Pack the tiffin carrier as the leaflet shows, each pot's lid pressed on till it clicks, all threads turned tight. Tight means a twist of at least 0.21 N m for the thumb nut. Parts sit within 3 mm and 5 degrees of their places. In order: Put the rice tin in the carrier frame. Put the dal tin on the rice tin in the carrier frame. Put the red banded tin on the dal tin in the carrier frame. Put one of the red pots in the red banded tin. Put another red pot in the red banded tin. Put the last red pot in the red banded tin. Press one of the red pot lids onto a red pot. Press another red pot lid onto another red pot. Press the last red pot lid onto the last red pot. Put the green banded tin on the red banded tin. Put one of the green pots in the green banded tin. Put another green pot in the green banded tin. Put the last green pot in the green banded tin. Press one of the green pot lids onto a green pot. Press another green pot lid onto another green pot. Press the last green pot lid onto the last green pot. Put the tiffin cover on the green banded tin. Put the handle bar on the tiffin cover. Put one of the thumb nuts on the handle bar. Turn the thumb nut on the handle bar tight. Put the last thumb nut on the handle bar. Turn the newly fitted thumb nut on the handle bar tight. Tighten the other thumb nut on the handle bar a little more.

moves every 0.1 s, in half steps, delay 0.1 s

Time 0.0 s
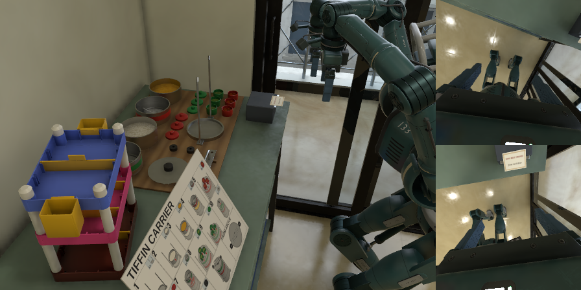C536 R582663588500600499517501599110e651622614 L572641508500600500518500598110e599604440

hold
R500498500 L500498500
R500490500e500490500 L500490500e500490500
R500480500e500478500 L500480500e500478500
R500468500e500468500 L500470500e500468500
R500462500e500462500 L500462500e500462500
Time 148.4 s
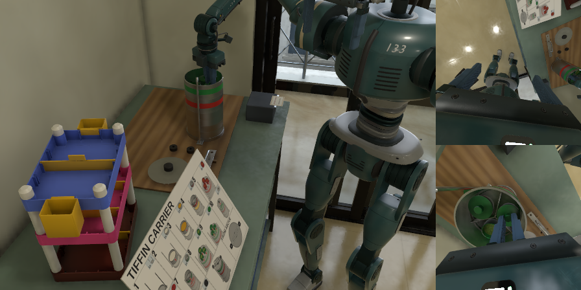C536 R489668570506600506574500433014e535583615 L554582458500600500435500576110e624544436

hold
hold
hold
R499484503
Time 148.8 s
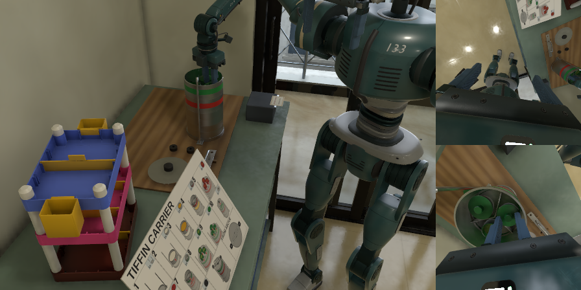C536 R489668570506600506574500433028e535583615 L554582458500600500435500576110e624544436

R497466506500498500500
R481456528498492501500
R464458557496486502500
R452466581495482503500
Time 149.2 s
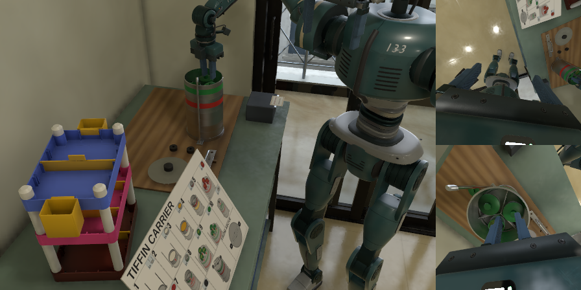C536 R486661574505600506577500436028e537581616 L554582458500600500435500576110e624544436

R447474593494478505500
R446490599494474505500
R447508598493472504500
R455542587493472504500
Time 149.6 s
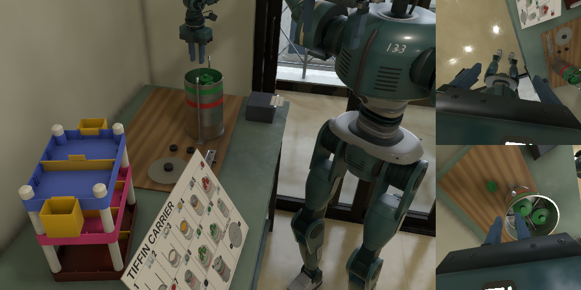C536 R475657593501600501586500450028e542581618 L555582458500600500435500576110e624544436

R466570570493472504500
R480594551495472503500
R488606538495474503500
R493614526495476503500
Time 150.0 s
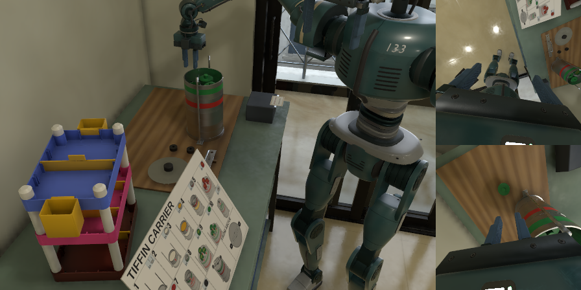C536 R468673606499600495595499468028e539588620 L554582458500600500435500576110e624544436

R496614522495478503500
R499614519496486502500
R500612518
R500596513
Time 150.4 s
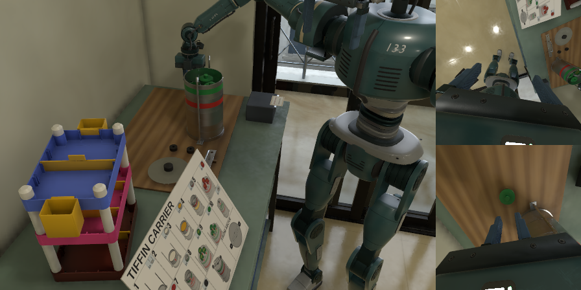C536 R467697611499600491598499479028e531598618 L554582458500600500435500576110e624544436

R501572511
R501542506501500502500
hold
hold
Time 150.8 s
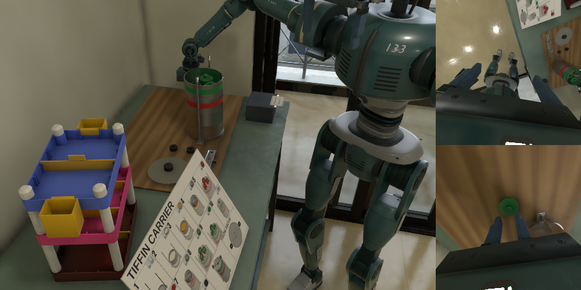C536 R468710612498600491598500479028e525605616 L554582458500600500435500576110e624544436

hold
hold
hold
R502524499
R502546499
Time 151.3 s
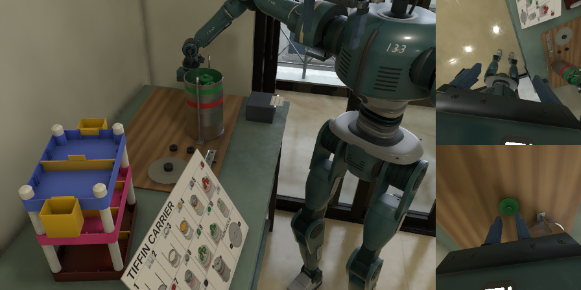C536 R467710612498600491598500479028e525605616 L554582458500600500435500576110e624544436

R502552499
R500540500
R503524501
hold
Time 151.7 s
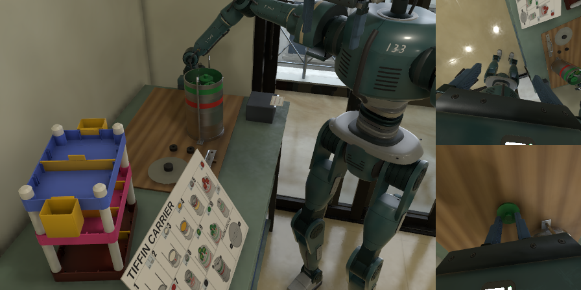C536 R468720612498600491598500479028e522610613 L554582458500600500435500576110e624544436

hold
hold
R500500500500500500472
hold
hold
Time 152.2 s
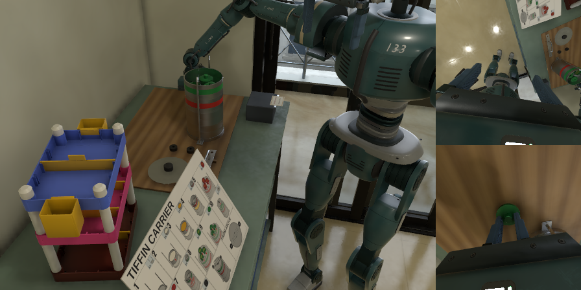C536 R468720612498600491598500479020e521611613 L554582458500600500435500576110e624544436

hold
hold
hold
R499486498
R498462496
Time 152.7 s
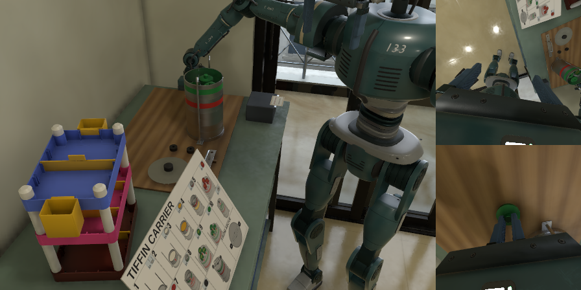C536 R468720612498600491598500479014e521611613 L554582458500600500435500576110e624544436

R495430494500496500500
R489398488500490500500e538460525
R485380481499484498500e542460523
R483372477499480498500
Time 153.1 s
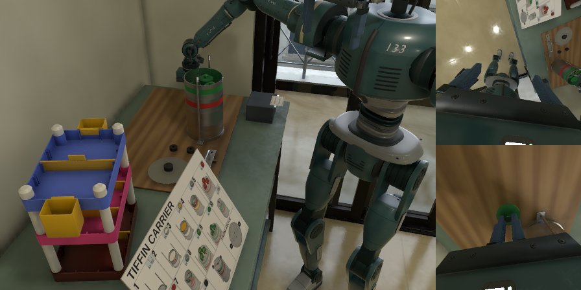C536 R467707611498600492598500483014e527604616 L554582458500600500435500576110e624544436

R484372474499476498500
R484370470499474498500
R488372464499474498500
R492376455499472498500
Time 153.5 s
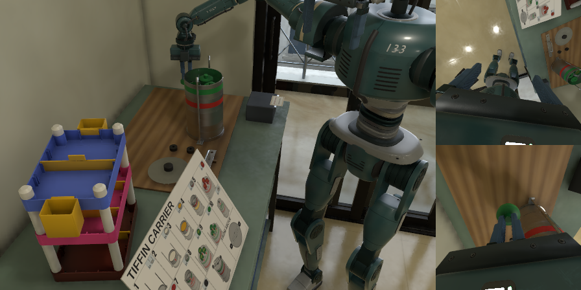C536 R464679606500600491600500499014e533597619 L554582458500600500435500576110e624545436

R502394440499474498500
R516422424499476498500e505496502
R530456407499478498500
R542488395498478501500
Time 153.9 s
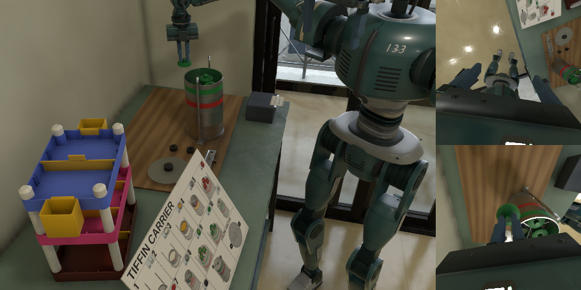C536 R464657594502600492598500518014e536594620 L554582458500600499435500576110e624545436

R543508401497482499500
R534516423497488499500
R521514453499494498500
R509508479
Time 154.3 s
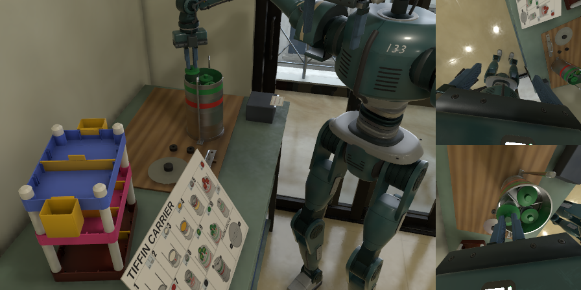C536 R473656575502600492595500530014e535594619 L554582458500600500435500576110e624545436

hold
hold
hold
R500516496514498504500
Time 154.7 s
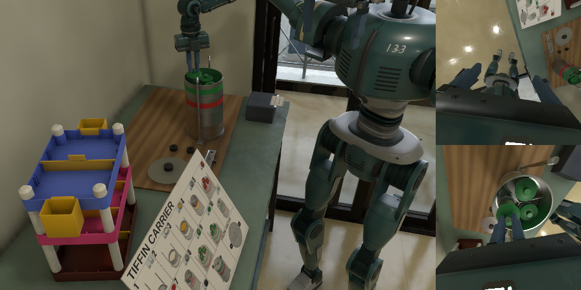C536 R474657573503600492595500531014e534594619 L554582458500600500435500576110e624545436

R502530490527498508500
R501536488532500510500
R501532493530500509500
R501524497517500507500
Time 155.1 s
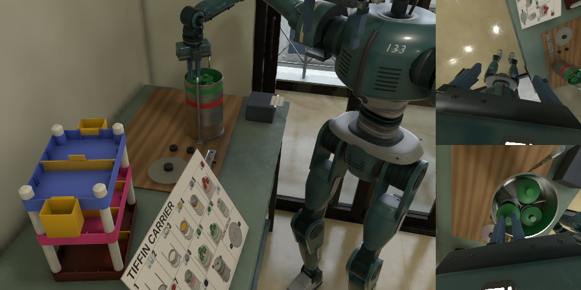C536 R474663571497600510595500531014e531596617 L554582458500600500435500576110e624545436

R500516500506500503500
R501510502
R501508502
R497504504
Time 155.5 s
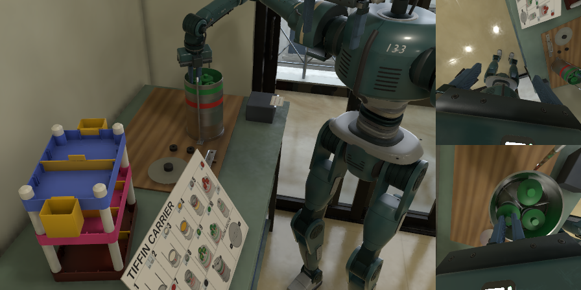C536 R474667571495599515595500531014e528597616 L554582458500600500435500576110e624545436

R497502506
R499502507495500498500
R499502507489500497500
R498504505481500494500
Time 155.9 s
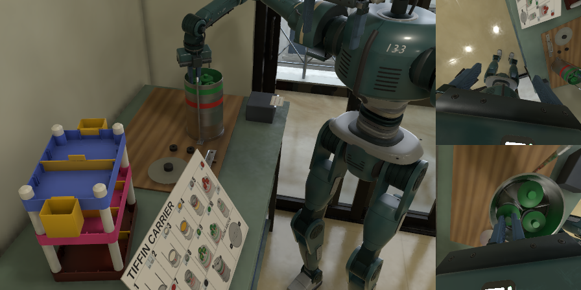C536 R474667572496599512595500531014e529596616 L554582458500600500435500576110e624545436

R498504505476500492500
R498504505476500492500
R499504503481500494500
R500504500486500496500
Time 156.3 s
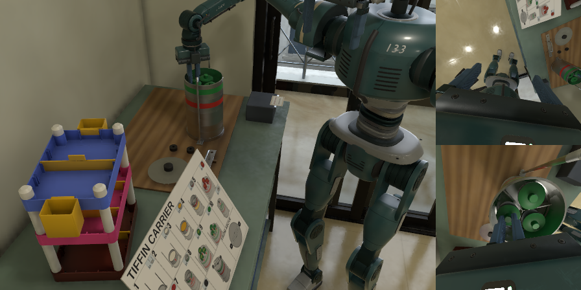C536 R474668573501600497595500531014e532595618 L554582458500600500435500576110e624545436

R500504496
R501512497497500499500
R501522497
R500526500
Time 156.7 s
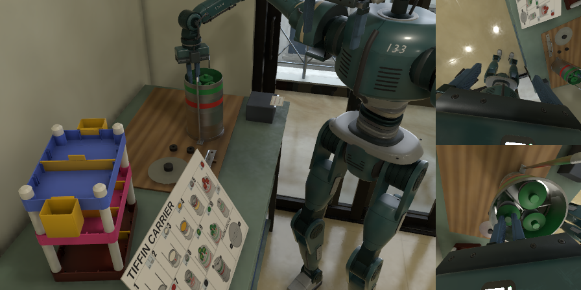C536 R474668573502600492595501531014e533595618 L555582458500600500435500576110e624545436

R500528500
R502516499
R502506499
R502504499
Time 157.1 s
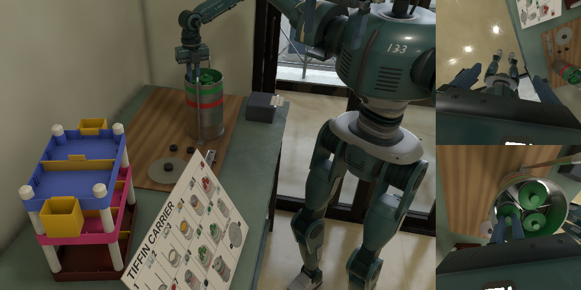C536 R474669573502600492595501531014e532595618 L555582458500600500435500576110e624545436

hold
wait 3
R500500500500500500500
hold
hold
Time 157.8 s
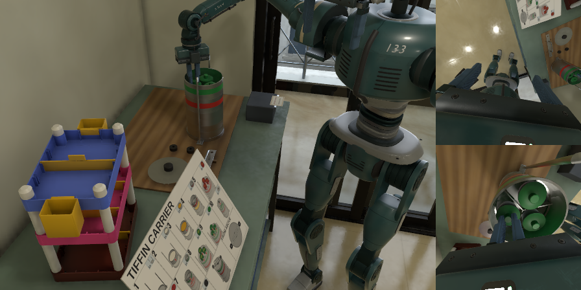C536 R474669573503600492595500531014e533594618 L554582458500600500435500576110e624545436

hold
R500500500500500500514
hold
hold
hold
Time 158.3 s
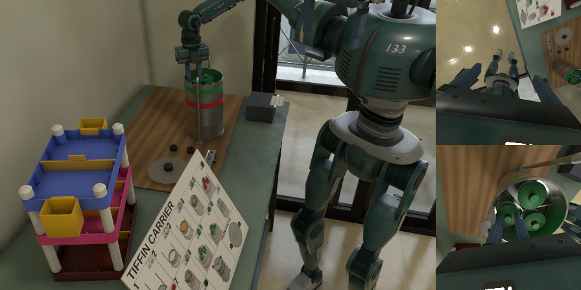C536 R474669573503600491595500531028e533594618 L554582458500600500435500576110e624545436

hold
R500484500
R499460498
R499432498
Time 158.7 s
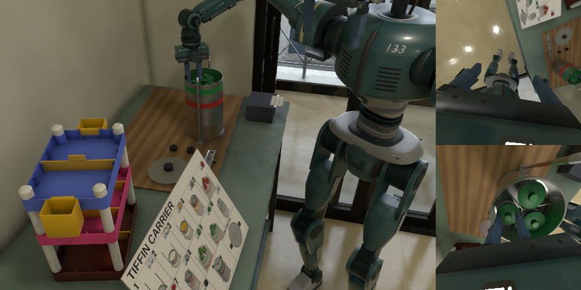C536 R474666573503600492595500531028e533594618 L554582458500600500435500576110e624545436

R499412498
R500418500
R502436499
R500464500
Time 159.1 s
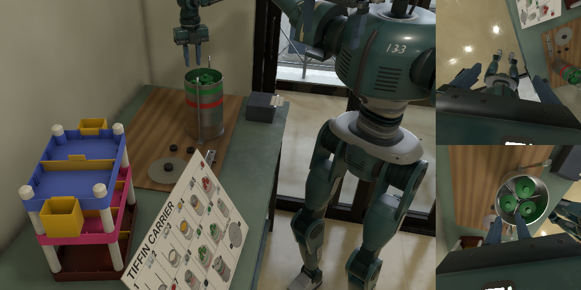C536 R474650573502600492595500531028e535592619 L554582458500600500435500576110e624545436

hold
R500500500
hold
hold
B503502500
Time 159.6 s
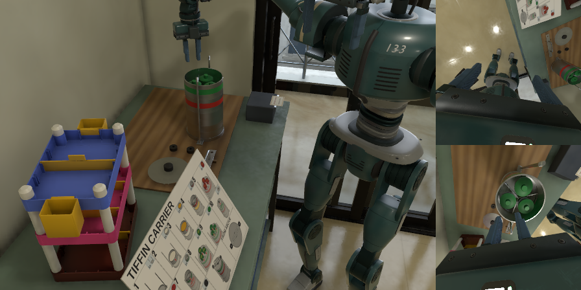C536 R474647573502600492595500532028e535592619 L554582458500600500435500576110e624545436

B509508500
B517515501
B525521501
B532526501
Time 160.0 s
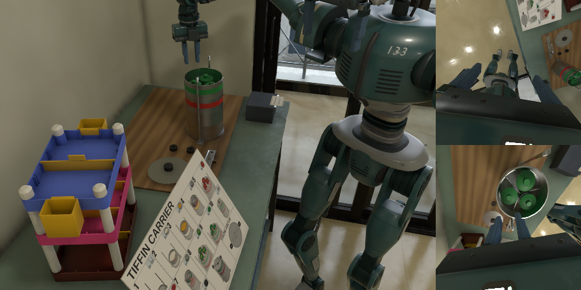C536 R473647567502600491595500532028e535592614 L554582452500600499435500576110e624545431

B537530501
B541533501
B543536501
B544537501
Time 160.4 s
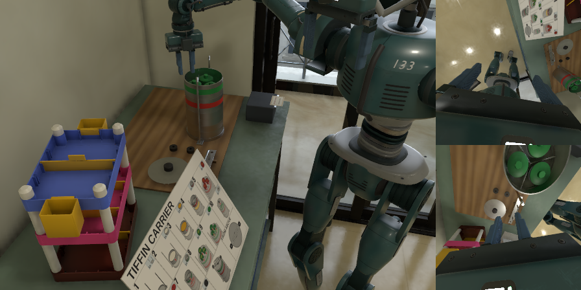C536 R469647546502600492595500532028e531592595 L550582432500600499434500575110e621545412

B543536501
B540533501
B536530501
B532526501
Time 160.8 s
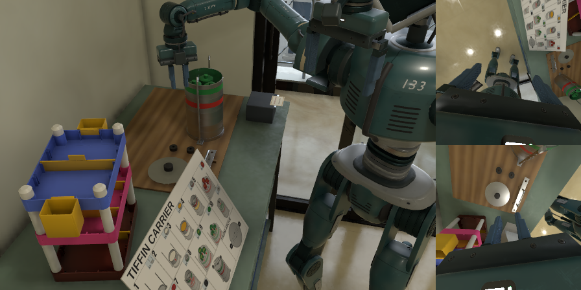C536 R465647522503600492595500532028e527592572 L547582408500600500434500575110e617545389

B526522501
B519516501
B511509500
hold
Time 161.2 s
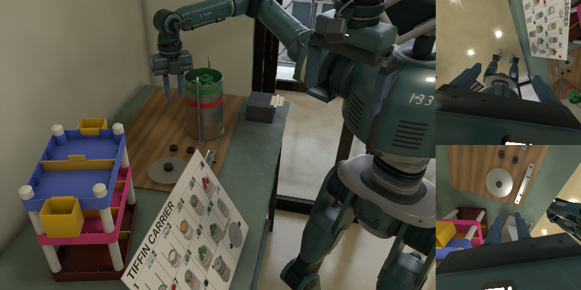C536 R463647509503600492595500532028e525592557 L545582395500600500434500575110e615545375

hold
hold
hold
hold
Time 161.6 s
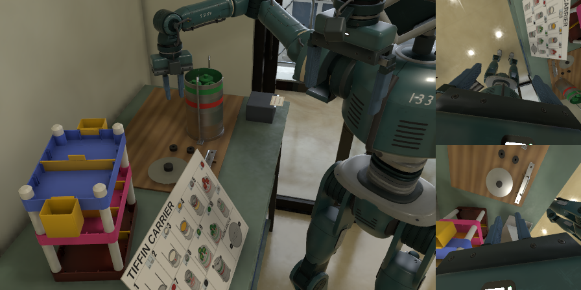C536 R463647509503600492595500532028e524592556 L545582395500600499434500575110e615545374

hold
hold
R500520500500500500516
R500544500500502500500
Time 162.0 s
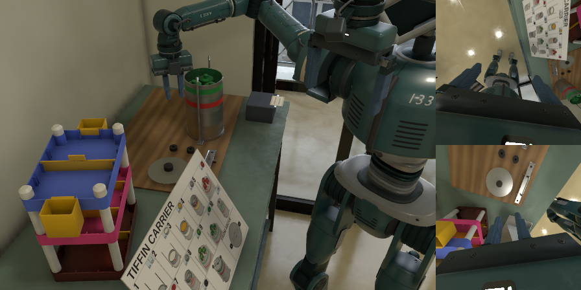C536 R463647509502600492595500532028e524592556 L545582395500600500434500575110e615545374

R498578501503512501500
R496606505505524502500
R489622505505532502500
R480626508505538502500
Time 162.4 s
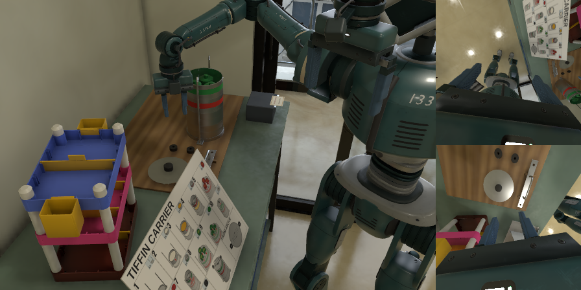C536 R463665509501600494598500521044e523593555 L545582395500600500434500575110e615545373

R472626512505540502500
R472624515507540501500
R470618516507536501500
R470612516505532502500
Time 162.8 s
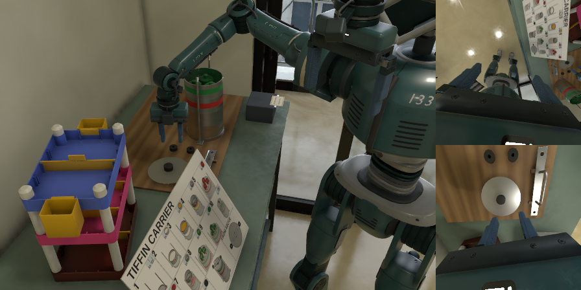C536 R457692511500600498600499493044e514601551 L545582395500600500434500575110e615545373

R476590515504522503500
R485562510
R491530505
R496510502500500500500
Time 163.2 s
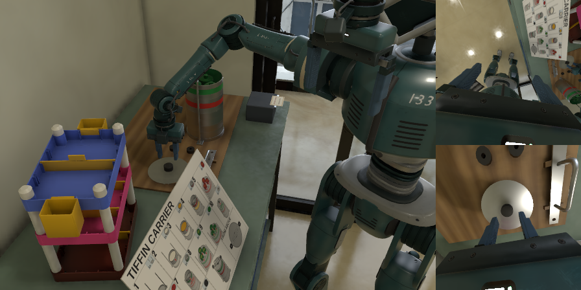C536 R453709514500600500598500480044e508612547 L545582395500600500434500575110e615545373

hold
hold
R497524499
R496548500
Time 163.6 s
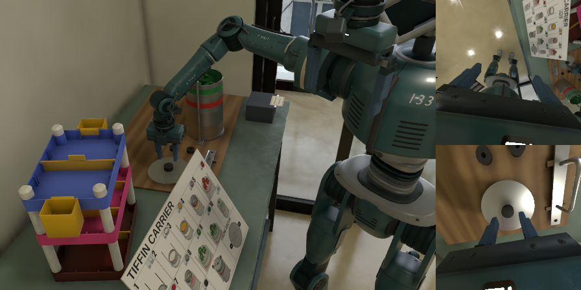C536 R452709514500600500598500480044e507613546 L545582395500600500434500575110e615545373

R498554501
R501542502
R501524502
hold
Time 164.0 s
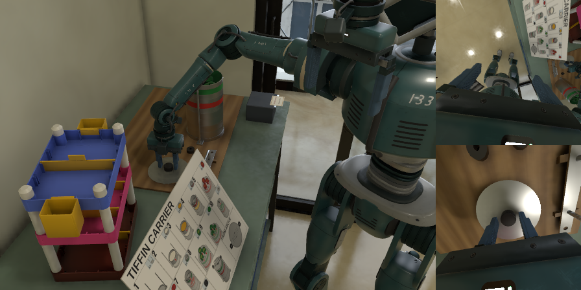C536 R452719514500600500598500480044e505619544 L545582395500600500434500575110e615545373

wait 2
R500498500500500500460
R500498500500500500460
R499500498500500500460
hold
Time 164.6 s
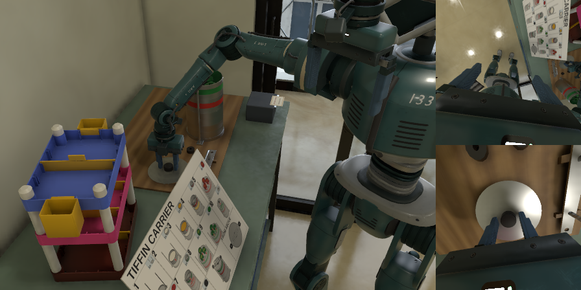C536 R452719514500600500598500480044e505619544 L545582395500600500434500575110e615545373

hold
R500500500500500500461
hold
hold
